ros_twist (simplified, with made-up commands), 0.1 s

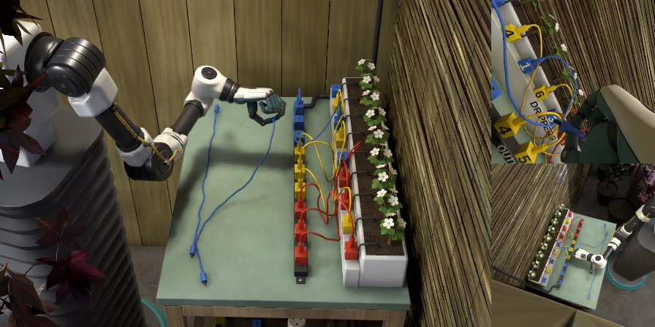R 413 -496 162, -26 -61 -74, 48 -75 45, 0, tips 19 35 105, 19 56 107, 7 45 63, -10 43 56, -22 42 51. Base. Camera -960 -911 1242, 71 27 -65, 32 -95 -4

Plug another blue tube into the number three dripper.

twist: {linear: {x: -0.047, y: -0.175, z: 0.034}, angular: {x: -0.45, y: 0.71, z: 0.71}}
gripper: {position: 0.000}
thumb: {thumb_x: 0.000, thumb_y: 0.000, thumb_z: 0.000}
index: {index_x: 0.000, index_y: 0.000, index_z: 0.000}
middle: {middle_x: 0.000, middle_y: 0.000, middle_z: 0.000}
ring: {ring_x: 0.000, ring_y: 0.000, ring_z: 0.000}
little: {little_x: 0.000, little_y: 0.000, little_z: 0.000}
cmd_vel: {linear: {x: 0.000, y: 0.000}, angular: {z: 0.00}}
